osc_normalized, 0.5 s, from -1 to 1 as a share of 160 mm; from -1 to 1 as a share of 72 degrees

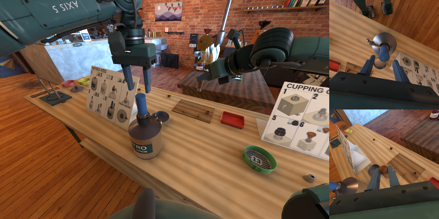R 509 -218 310, 76 28 -58, 34 -94 0, 22. L 445 24 317, 0 -1 -100, 44 90 -1, 50. Base. Head -8 37. Camera 115 -12 472, 79 -11 -60, -14 -99 0

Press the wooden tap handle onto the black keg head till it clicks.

[0.000, 0.000, 0.000, 0.000, 0.000, 0.000, 0.82, 0.001, 0.001, 0.018, 0.005, 0.004, 0.746, 0.09, 0.000, 0.000, 0.000, 0.000, 0.000]
